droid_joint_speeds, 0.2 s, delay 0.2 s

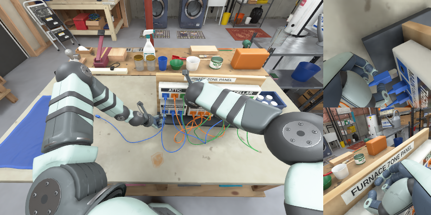R joints 114 -18 62 67 52 32 59, 632 176 278, 56 67 -50, 77 -64 0, 4, tips 14 27 91, 15 52 92, 5 36 62, -8 34 56. L joints 115 47 5 112 -25 15 98, 520 253 72, 84 -53 -8, 7 -4 100, 2, tips 13 -28 91, 15 -48 93, 5 -38 52, -9 -37 46. Torso joints 827. Base. Head 31 49. Camera 122 44 677, 56 34 -75, 52 -86 0

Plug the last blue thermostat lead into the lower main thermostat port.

[-0.09, -0.04, -0.07, -0.08, -0.04, 0.03, -0.01, 0.94, 0.000, 0.000, 0.000, 0.000, 0.000, 0.000, 0.000, 0.000, 0.000, 0.000, 0.000, 0.000, -0.02, -0.01, 0.02, -0.03, 0.01, -0.02, 0.03, 1.00, 0.000, 0.000, 0.000, 0.000, 0.000, 0.000, 0.000, 0.000, 0.000, 0.000, 0.000, 0.000, 0.000, 0.000, 0.000, 0.00, 0.00, 0.00]
